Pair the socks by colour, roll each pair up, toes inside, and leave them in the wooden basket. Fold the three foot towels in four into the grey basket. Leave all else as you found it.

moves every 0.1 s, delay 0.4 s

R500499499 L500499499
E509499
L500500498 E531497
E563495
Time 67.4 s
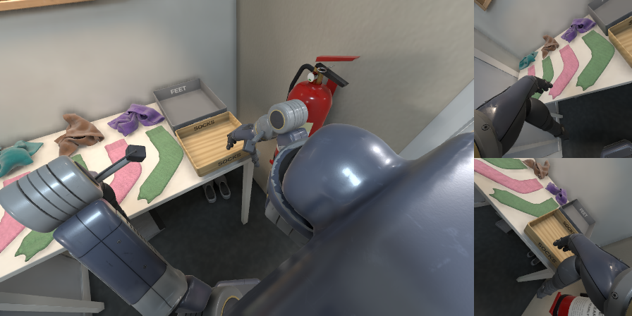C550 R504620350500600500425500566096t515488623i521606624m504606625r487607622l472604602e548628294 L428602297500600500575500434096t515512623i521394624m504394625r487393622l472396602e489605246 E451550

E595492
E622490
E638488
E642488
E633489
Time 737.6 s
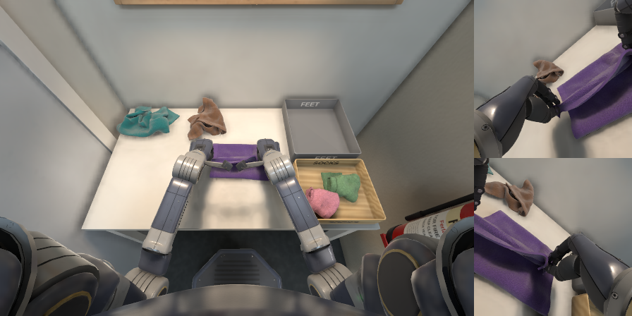C558 R522658349499598522495478598003t515536625i521554626m505555625r487547621l473549610e555632241 L472658348501598521495521402000t515464625i522448626m504449626r487453622l473451610e446632239 E500558

R501488511502500500500 L499487512502500500500
R501488511502500500500 L500487513502500500500
R501489511502500500500 L500487513
R501489511502500500500 L500488513502500500500
R502488512502500500500 L500487514
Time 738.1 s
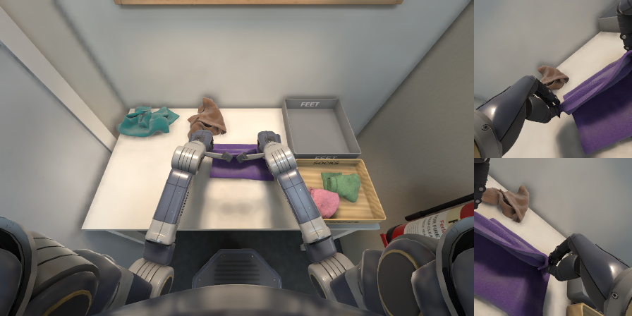C558 R522653354499597524495476597003t515536625i521554626m505555625r487547621l473549610e556631247 L472651354502597524495524403000t515464625i522448626m504449626r487453622l473451610e448632244 E500558

R502488512 L500487514502500500500
R501489512502500500500 L500488514502500500500
R501489512 L500489514502500500500
R501490512502501500500 L500490514
R502491513 L501491515502500500500
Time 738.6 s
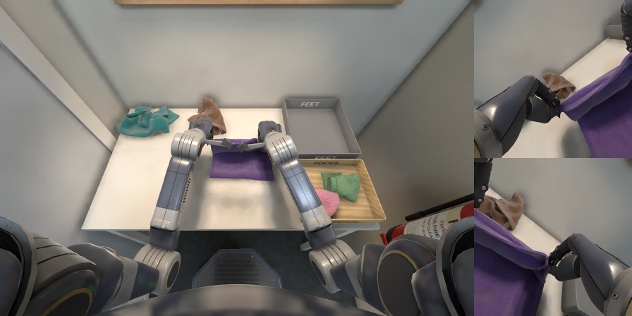C558 R523646361498596528495472596003t515536625i521554626m505555625r487547621l473549610e558631254 L472645362502596527495527404000t515464625i522448626m504449626r487453622l473451610e451631252 E500558

R502493514502500500500 L501492516
R501495514 L500494516502500500500
R501496514502500500500 L500495516502500500500
R501496514 L500496516502500500500
R501497513502500500500 L501497515502500500500e507495512
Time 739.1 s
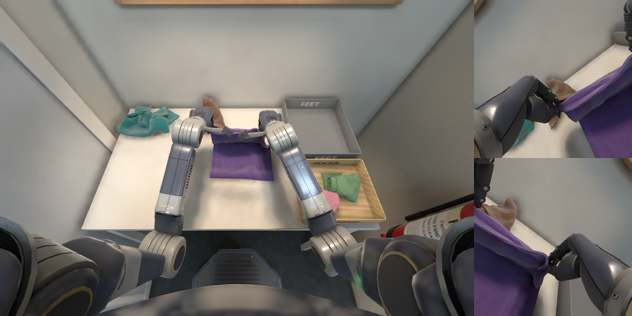C558 R523641368498595530495470595003t515536625i521554626m505555625r487547621l473549610e559629262 L473639371502595530495530405000t515464625i522448626m504449626r487453622l473451610e454629259 E500558

R502498513 L501497514502500500500
R502499510e505496511 L501498511
R501499507501500500500 L500499508501500500500
R501500503 L499499504
hold
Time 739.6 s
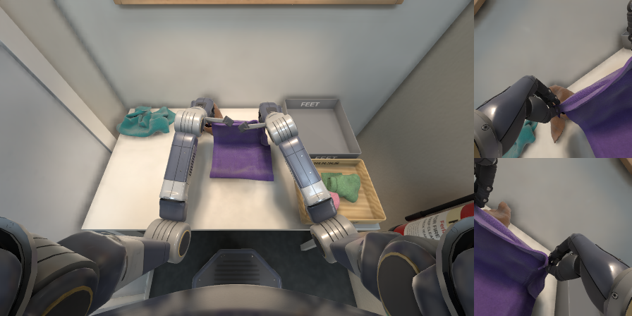C558 R523639377498594533495467594003t515536625i521554627m505555625r487547621l473549610e560627268 L473638380502595533495533406000t515463625i522448626m504449626r487453622l473451610e457627267 E500558

hold
hold
L500499499
R501500498 L500500498
R501501495 L500501495
